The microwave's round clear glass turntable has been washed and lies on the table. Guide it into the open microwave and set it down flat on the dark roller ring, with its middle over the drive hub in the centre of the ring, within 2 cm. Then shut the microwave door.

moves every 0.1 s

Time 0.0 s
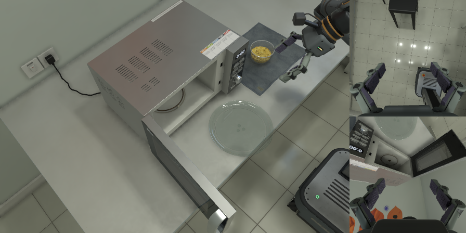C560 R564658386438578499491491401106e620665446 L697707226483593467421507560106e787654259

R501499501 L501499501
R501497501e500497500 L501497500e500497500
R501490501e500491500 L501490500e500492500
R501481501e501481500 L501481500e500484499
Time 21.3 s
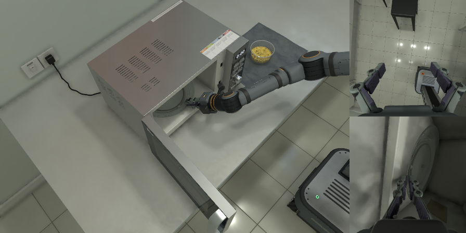C560 R499753419433561542447421531006e613705423 L697688226484593467421507560106e787635259

hold
hold
R501498501498500500510
R501498500498500500509
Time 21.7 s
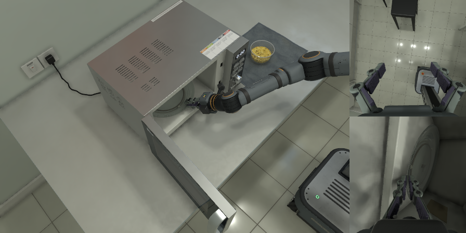C560 R499753419433562542447421532007e613705423 L697688226484593467421507560106e787635259

hold
R501498500
R502498500500501501500
hold
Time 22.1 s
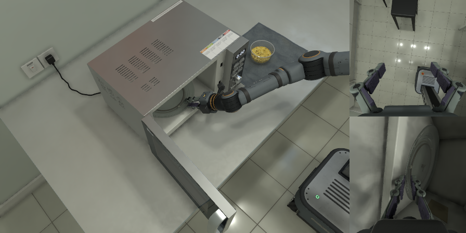C560 R499753419433562542448421533015e613704423 L697688226484593467421507560106e787635259

hold
R501499501500500500500
hold
hold
R506495497500500500512
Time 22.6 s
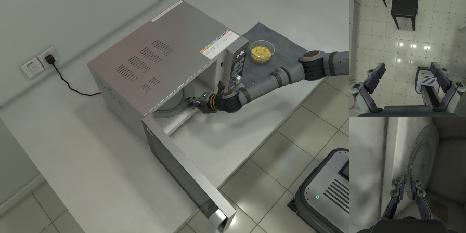C560 R500753419433562542448421533015e613705423 L697688226484593467421507560106e787635259

R511491493499500499521
R519487487498500497500
R524482481496500494513
R524474470496500493500
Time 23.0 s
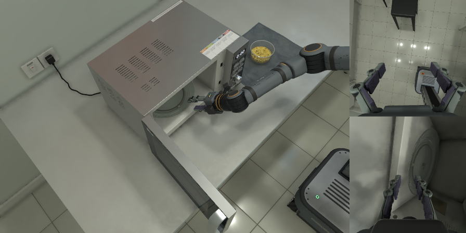C560 R506749414436565540445424535035e614701428 L697688227484593467421508560106e787635259

R521464462496501493490
R518458456497500494500
R517454455497499494493
R517453455498497494500
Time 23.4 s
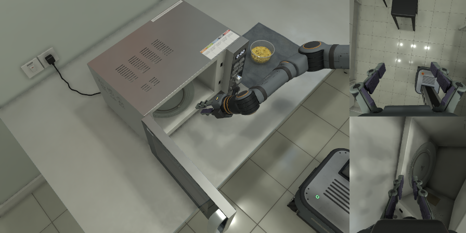C560 R513734399441571537439430537020e612698428 L697688226484593467421508560106e787635259

R516451456498496494492
R513450456497493494500
R507449456496490496495
R498451456496485499500
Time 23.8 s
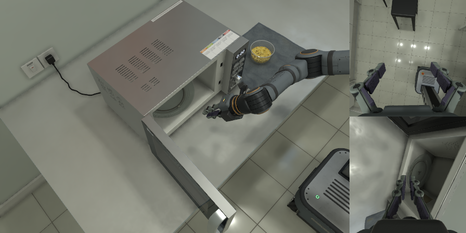C560 R517717383442576529431435533009e607699420 L697688226484593467421508560106e787635259

R490454456497482501500
R485461458498479502500
R482468459498478503500
R481475459499478504500
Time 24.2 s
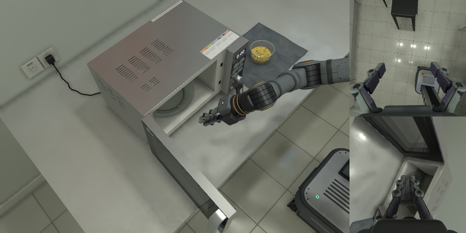C560 R512704368436576511426435517009e603700409 L697688226484593467421508560106e787635259

R480478459500478505503
R480479459501478506503
R479479458502477506491
R478478456501478508500
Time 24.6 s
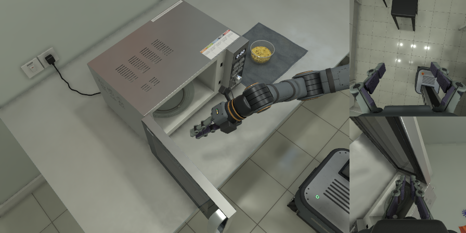C560 R504696352431572494428431495012e600700397 L697688226484593467421508560106e787635259

R477477453501479509500
R475473451499481509500
R472470450498484509500
R467472452497489506500
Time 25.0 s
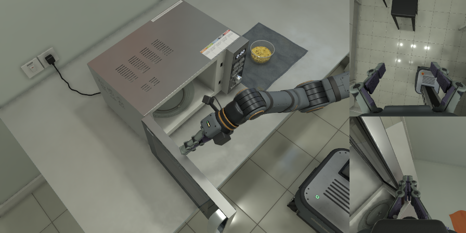C560 R495687334428565477438424481000e597695382 L697688226484593467421508560106e787635259

R465482453498493503500
R469505458500495499500
R477529465502496497500
R486547478
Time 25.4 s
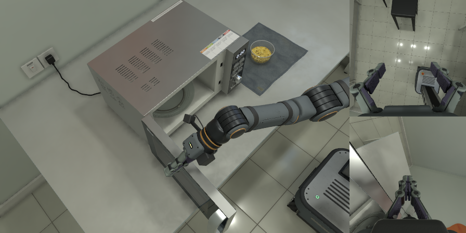C560 R484691319431567473437426476000e595679366 L697688226484593467421507560106e787635259

R493551489
R497543496
R499531500
R500517501500500500500
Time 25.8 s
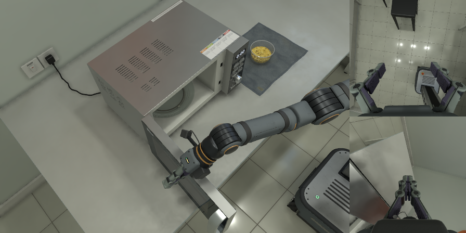C560 R482705317431567473438426476000e596680364 L697688226484593467421507560106e787636259

hold
hold
R502499501
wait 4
R502499502
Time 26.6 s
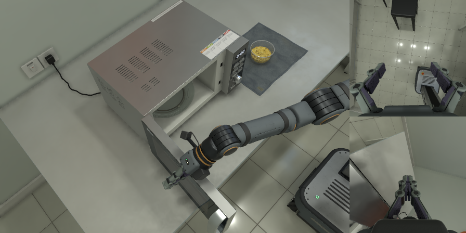C560 R482706317431567473437426476000e596680364 L697688226484593467421507560106e787635259

hold
hold
hold
R509500506502500496500
